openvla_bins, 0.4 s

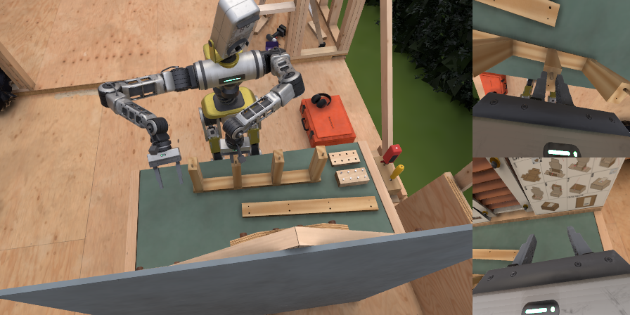R -236 92 1099, 21 97 13, -97 22 -9, 62. L -1 8 1228, 4 52 85, -100 9 -1, 18. Base. Camera 1317, -4 -52 -85

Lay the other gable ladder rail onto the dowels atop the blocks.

128 128 128 128 128 128 143 128 119 115 128 128 128 42 128 128 128
